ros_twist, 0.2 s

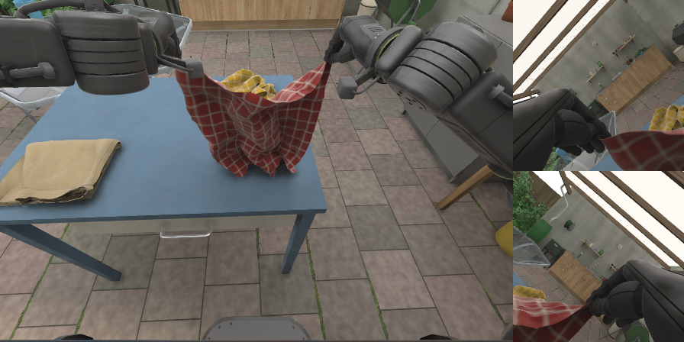R 539 -137 1143, 62 15 -77, 75 17 64, 0, tips 12 41 104, 19 44 106, 3 41 107, -11 39 102, -23 40 92. L 540 147 1145, 57 3 -82, -82 -4 -57, 0, tips 10 -57 96, 17 -35 103, 5 -29 100, -11 -38 102, -23 -40 92. Base. Head 0 52. Camera 129 0 1341, 61 0 -79, 0 -100 0

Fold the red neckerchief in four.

right_twist: {linear: {x: 0.001, y: -0.009, z: 0.082}, angular: {x: -0.03, y: 0.06, z: -0.12}}
right_gripper: {position: 0.000}
right_thumb: {thumb_x: 0.000, thumb_y: 0.000, thumb_z: 0.000}
right_index: {index_x: 0.000, index_y: 0.000, index_z: 0.000}
right_middle: {middle_x: 0.000, middle_y: 0.000, middle_z: 0.000}
right_ring: {ring_x: 0.000, ring_y: 0.000, ring_z: 0.000}
right_little: {little_x: 0.000, little_y: 0.000, little_z: 0.000}
left_twist: {linear: {x: -0.001, y: 0.004, z: 0.075}, angular: {x: 0.01, y: -0.15, z: 0.01}}
left_gripper: {position: 0.000}
left_thumb: {thumb_x: 0.000, thumb_y: 0.000, thumb_z: 0.000}
left_index: {index_x: 0.000, index_y: 0.000, index_z: 0.000}
left_middle: {middle_x: 0.000, middle_y: 0.000, middle_z: 0.000}
left_ring: {ring_x: 0.000, ring_y: 0.000, ring_z: 0.000}
left_little: {little_x: 0.000, little_y: 0.000, little_z: 0.000}
cmd_vel: {linear: {x: 0.000, y: 0.000}, angular: {z: 0.00}}
head: {pan: 0.00, tilt: 0.00}
